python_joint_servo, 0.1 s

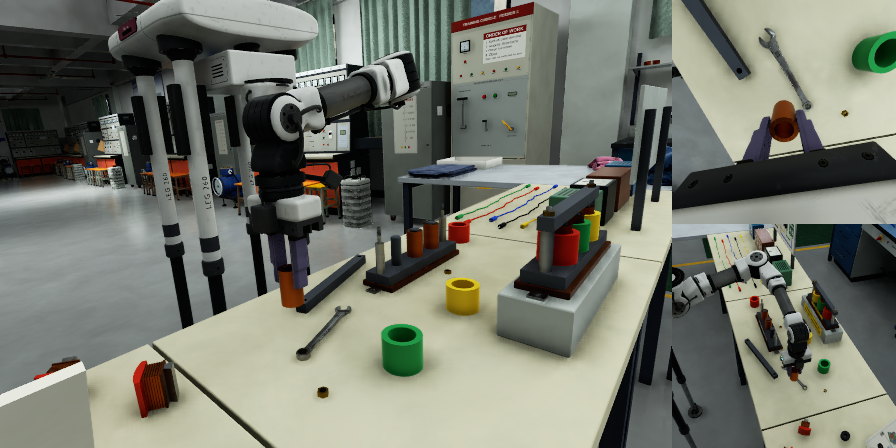R joints -15 102 100 104 81 77 3, 649 -291 103, 0 0 -100, 100 2 0, 34. Torso joints 628. Base. Camera 1083 -609 312, -70 67 -25, 71 70 -7
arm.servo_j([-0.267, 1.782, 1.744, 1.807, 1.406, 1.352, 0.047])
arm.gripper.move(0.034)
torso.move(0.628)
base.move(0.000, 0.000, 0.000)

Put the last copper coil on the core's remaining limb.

arm.servo_j([-0.419, 1.823, 1.701, 1.919, 1.374, 1.366, 0.089])
arm.gripper.move(0.000)
